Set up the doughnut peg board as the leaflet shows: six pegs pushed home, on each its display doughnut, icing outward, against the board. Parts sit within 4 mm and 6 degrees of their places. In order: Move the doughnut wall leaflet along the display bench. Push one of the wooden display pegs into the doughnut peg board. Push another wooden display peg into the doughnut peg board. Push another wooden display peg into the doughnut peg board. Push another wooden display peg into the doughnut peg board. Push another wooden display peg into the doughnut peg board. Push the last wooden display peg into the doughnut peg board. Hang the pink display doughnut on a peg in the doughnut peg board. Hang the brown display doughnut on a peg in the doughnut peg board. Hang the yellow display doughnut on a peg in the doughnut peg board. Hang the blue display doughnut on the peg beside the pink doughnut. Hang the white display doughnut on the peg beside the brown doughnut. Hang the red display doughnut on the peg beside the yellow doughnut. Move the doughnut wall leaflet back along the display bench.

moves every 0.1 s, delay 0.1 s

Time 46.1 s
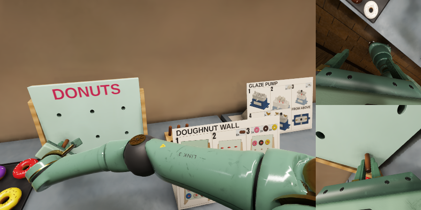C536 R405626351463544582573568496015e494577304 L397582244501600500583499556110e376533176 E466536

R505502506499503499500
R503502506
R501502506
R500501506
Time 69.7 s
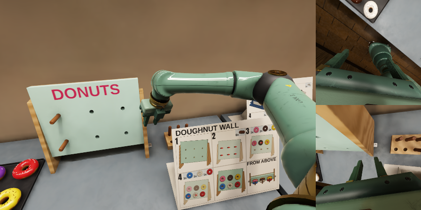C536 R496612366478597514589514543034e576551336 L397582244501600500583499556110e376533175 E466536

R534517528492488488500e491501503
R530520531492489488500
R527521533492489488500
R523523532493490489500
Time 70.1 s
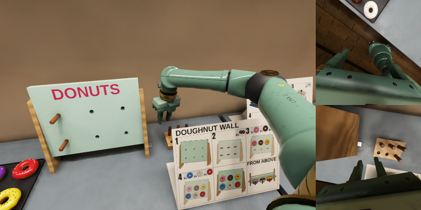C536 R510619378495600498583505556034e572551337 L397582244501600500583500556110e376533175 E466536

R519525528494491490500
R513521519496494493500
R507516510499497496500
R504510504500498498500
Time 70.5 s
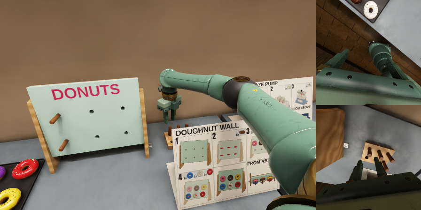C536 R517628388507599489576502565034e558557339 L397582244501600500583500556110e376533175 E466536

R501505501
hold
R500501500
hold
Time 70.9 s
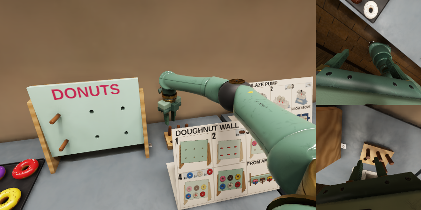C536 R518631389508599489575501566034e556558339 L397582244501600500583500556110e376533175 E466536

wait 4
R500499499
hold
hold
hold
R501512497501500499500
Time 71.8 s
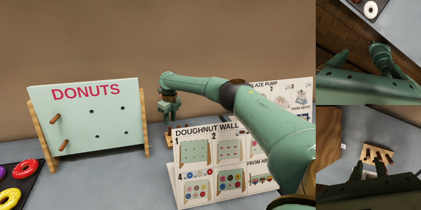C536 R518631389508599489575501566034e556558339 L397582244501600500583500556110e376533175 E466536

R502524495
R502528496
R502524497
R502522497
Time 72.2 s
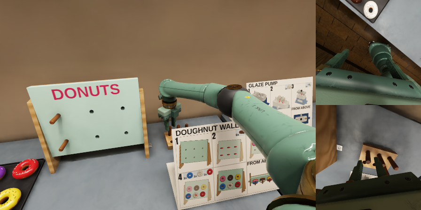C536 R519640387509599490575499566034e555562338 L397582244501600500583500556110e376533175 E466536

R502519498
R501511499
hold
hold
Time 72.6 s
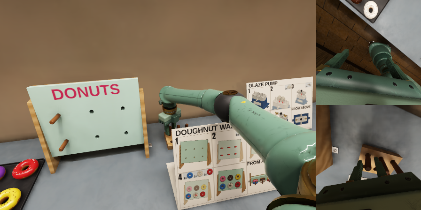C536 R519646387509599490575500566034e554567337 L397582244501600500583500556110e376533175 E466536

R500500499500500500466
hold
hold
R500499500
R500497500
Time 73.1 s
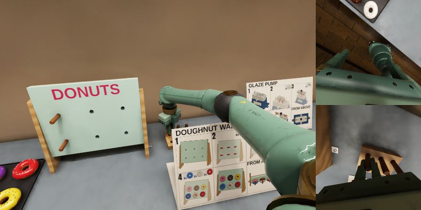C536 R519646387509599490575500566015e554567337 L397582244501600500583500556110e376533175 E466536

R500489500
R500479499
R500471498e512482503
R499467496501500500500e515479503
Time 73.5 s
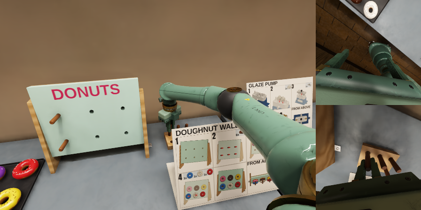C536 R519641386509599491575499566015e556564338 L397582244501600500583500556110e376533175 E466536

R495461490505500501500e525476501
R491456481508499503500
R487454473511499504500
R483458468513499504500
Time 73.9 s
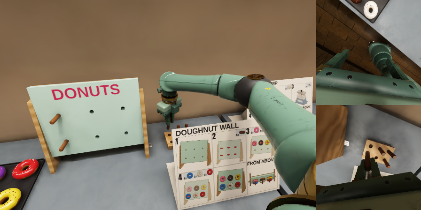C536 R515622380506600503575494566015e570552338 L397582244501600500583499556110e376533175 E466536

R478463466515499503500
R474469465516498503500
R468478464516497502500
R462485463517497501500
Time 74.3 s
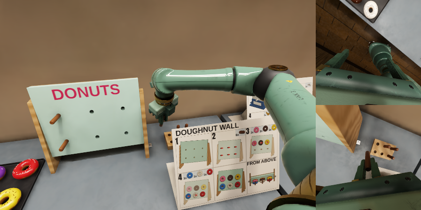C536 R506609367501597524574483566015e575548336 L397582244501600500583500556110e376533175 E466536

R458494467518497500500
R455501471519497500500
R453508477518497500500e443501506
R453512483518497500500
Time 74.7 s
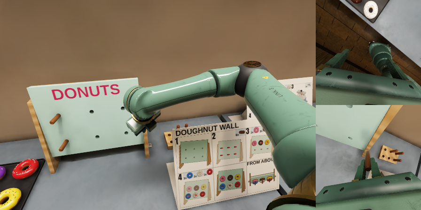C536 R485608353499586551570464562015e555546340 L397582244501600500583500556110e376533176 E466536

R453514488519497500500
R455515491520497500500
R456515492520497500500
R456516492519497501500
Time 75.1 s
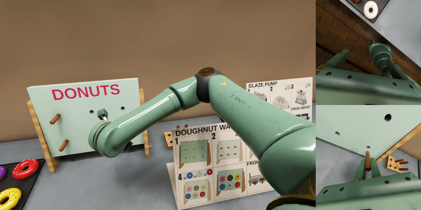C536 R468614349497570571568449553015e535550338 L397582244501600500583500556110e376533176 E466536

R456517492519498501500
R458517492519499500500
R463515494517499500500
R468514497515499500500
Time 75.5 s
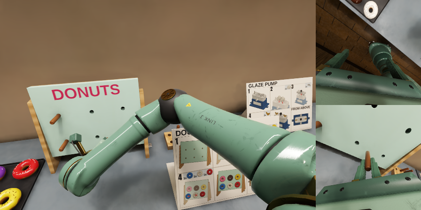C536 R447621346494545589567435537015e508562325 L397582244501600500583500556110e376533176 E466536

R477511504511499500500
R486508509506499500500
R495505508
R500503505
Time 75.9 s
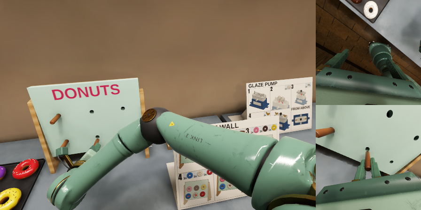C536 R440624348493535594566432530015e501567318 L397582244501600500583500556110e376533176 E466536

hold
hold
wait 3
R500498500501500500500
R499496501
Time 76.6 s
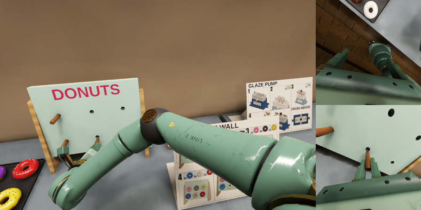C536 R440625348493535593566432531015e501567318 L397582244501600500583499556110e376533175 E466536

R498495503
R499496504
R499498504
R499500504
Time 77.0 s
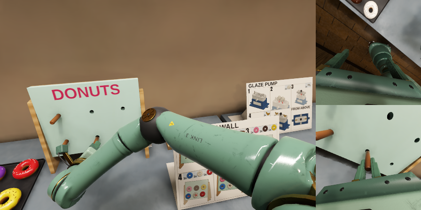C536 R439623350493534594566431530015e501566318 L397582244501600500583499556110e376533175 E466536

R499501504
R500501505
R500501505
R499501506
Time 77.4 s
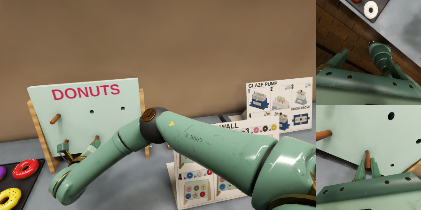C536 R438624352493534594566431530015e501567318 L397582244501600500583499556110e376533175 E466536

R499501507501500500500
R500500507
R500500506
R500500506
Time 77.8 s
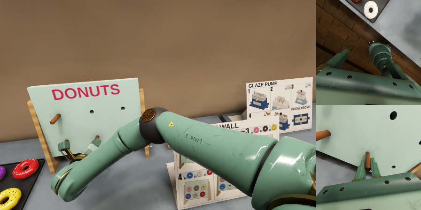C536 R438625354492534594566431531015e501567318 L397582244501600500583499556110e376533175 E466536

R500500506
R500500507
R500500507
R500500507
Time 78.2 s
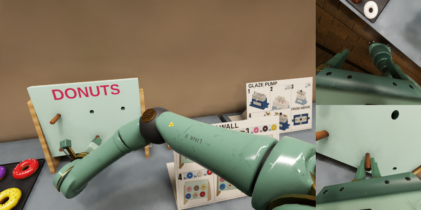C536 R438625356492534594566431531015e501567318 L397582244501600500583499556110e376533176 E466536

R500500507
R501499500500500500500
hold
hold
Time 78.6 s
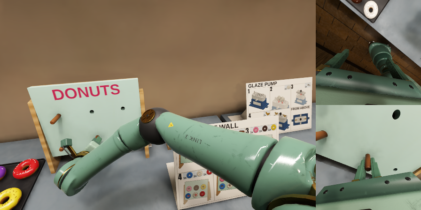C536 R437626357492535593566431531015e501567318 L397582244501600500583499556110e376533176 E466536

hold
hold
hold
hold
R500499502501501500500
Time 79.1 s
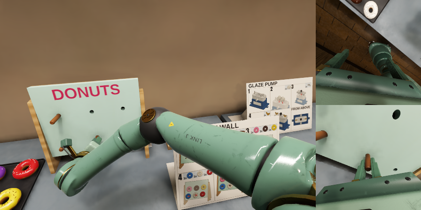C536 R437626357492535593566431531015e501567318 L397582244501600500583499556110e376533175 E466536

R500499504
R500500507
R499500509
R499501511
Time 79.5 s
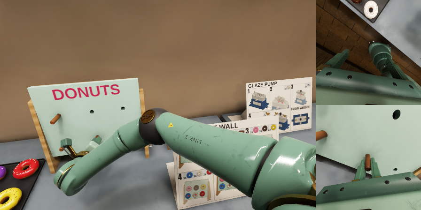C536 R437626358493535594566431531015e501567318 L397582244501600500583499556110e376533176 E466536

hold
R501500502500500500500
hold
hold
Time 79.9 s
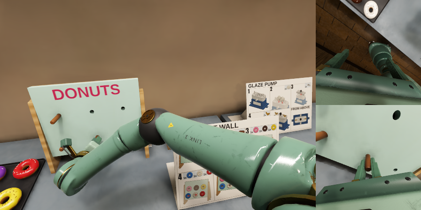C536 R437626357492534594566431531015e501567318 L397582244501600500583499556110e376533175 E466536

hold
hold
hold
R501499502501501500519
hold
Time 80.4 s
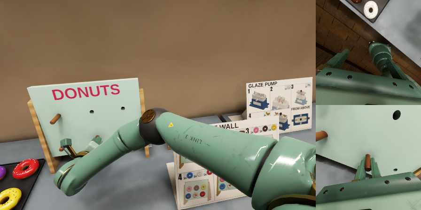C536 R437626357492534594566431531015e501567318 L397582244501600500583499556110e376533176 E466536

R502499501
R501499496
R502496486
R504493478
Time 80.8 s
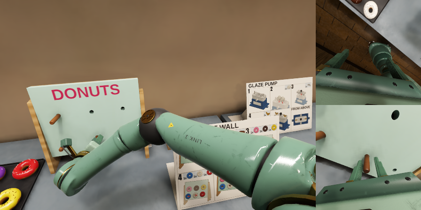C536 R438625356493534594566431530034e501567318 L397582244501600500583500556110e376533175 E466536

R509491478498501500500
R514491482495501501500
R523490491492502501500
R533489499489504501500
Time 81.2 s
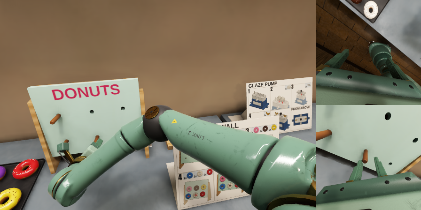C536 R442622348493539592567433533034e506565323 L397582244501600500583499556110e376533176 E466536

R542488506485505501500e537480529
R547488511483506502500
R550487515482506502500
R551487517481507502500
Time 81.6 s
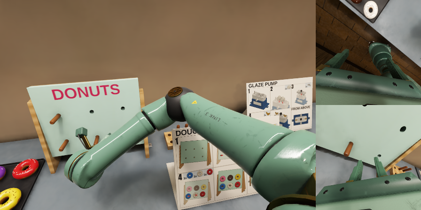C536 R457617350497555584570441541034e519559332 L397582244501600500583499556110e376533175 E466536

R551487519481507501500
R550488519482507501500
R551490521482507502500
R551492522482506502500
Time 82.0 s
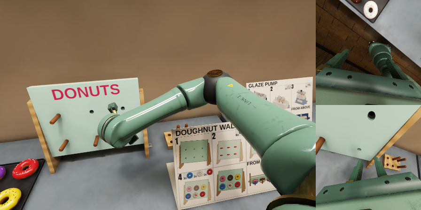C536 R481612359504577563576457548034e551550340 L397582244501600500583499556110e376533175 E466536

R551496522482506502500
R551499522483506502500
R550503521482506501500
R549507520482506501500
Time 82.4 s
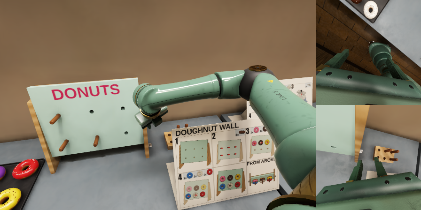C536 R500611367506590544581471550034e568549338 L397582244501600500583499556110e376533175 E466536

R549512519482506501500
R549515518482506501500
R549518518482505501500
R547521516482505501500
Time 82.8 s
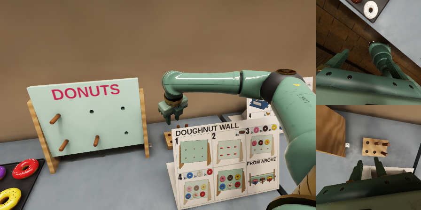C536 R521616375507598517586485549034e581550334 L397582244501600500583499556110e376533175 E466536

R542523513484504501500e503505498
R536524510487504501500
R524521506492503500500
R513517502496501499500
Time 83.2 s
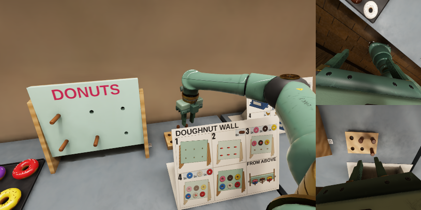C536 R539626380506600492589499545034e584553333 L397582244501600500583499556110e376533175 E466536

R505510500
R502504500500500500500
hold
hold
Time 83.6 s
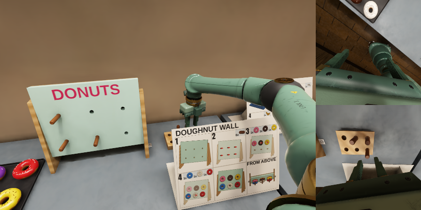C536 R543631381506599488590500544034e583555333 L397582244501600500583499556110e376533175 E466536

hold
R499509499
R498519498
R499524497499499499500
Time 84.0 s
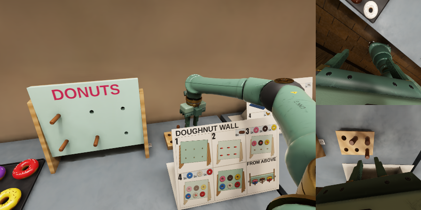C536 R543633381506599488590500544034e582557333 L397582244501600500583500556110e376533176 E466536

R500523497
R501520497
R501519497
R501517498
